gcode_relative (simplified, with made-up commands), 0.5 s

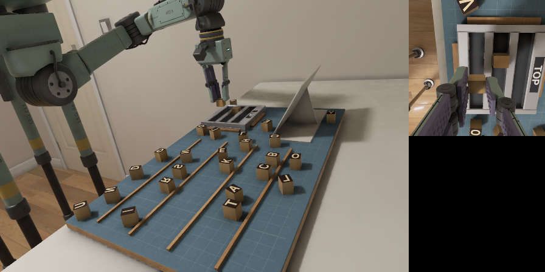R 626 207 92, 0 1 -100, 98 -17 0, 21. Base. Camera 893 -506 295, -40 83 -39, 92 36 -16

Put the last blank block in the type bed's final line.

G91 G1 X0.1 Y0.4 Z-10.7 A-0.4 B0.3 C-0.8 S13.2
